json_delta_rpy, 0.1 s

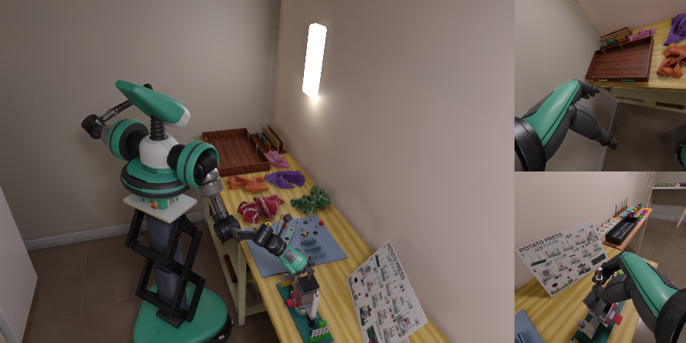R -47 -746 1094, 62 -27 -74, -40 -92 0, 5, tips 16 37 124, 24 54 126, 5 58 125, -10 42 56, -22 42 51. L 394 313 1250, 0 0 -100, -100 0 0, 96, tips 15 12 123, 21 -106 124, 4 -106 125, -13 -107 122, -28 -104 102. Base. Camera -959 -1010 2044, 75 41 -52, 50 -86 4

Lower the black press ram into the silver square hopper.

{"right": {"position": {"x": -2.0, "y": 1.5, "z": -0.2}, "rotation": {"roll": 0.0, "pitch": 0.0, "yaw": 0.7}, "grip": 0.00, "thumb": {"thumb_x": -0.9, "thumb_y": -1.1, "thumb_z": -0.4}}}
